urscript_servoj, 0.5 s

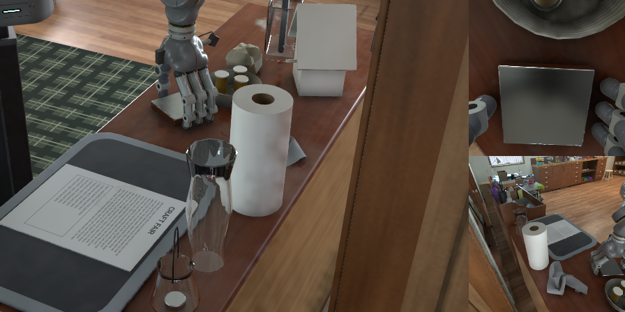R joints -81 45 -14 116 21 26 22, 235 437 23, 0 0 -100, 96 29 0, 118, tips 0 -72 176, 30 70 178, 0 69 178, -30 69 178. Torso joints 839. Camera 1683 -25 916, -76 32 -56, 35 93 5
servoj([-1.4071, 0.7879, -0.2473, 2.0196, 0.3582, 0.4494, 0.3774])
rq_move(57)
set_thumb([0.000, -0.072, 0.176])
set_index([0.030, 0.070, 0.178])
set_middle([0.000, 0.069, 0.178])
set_ring([-0.030, 0.069, 0.178])
set_torso([0.839])

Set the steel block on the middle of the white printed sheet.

servoj([-1.4084, 0.7867, -0.2475, 2.0211, 0.3584, 0.4483, 0.3782])
rq_move(94)
set_thumb([0.000, -0.070, 0.176])
set_index([0.030, 0.047, 0.178])
set_middle([0.000, 0.049, 0.178])
set_ring([-0.030, 0.057, 0.178])
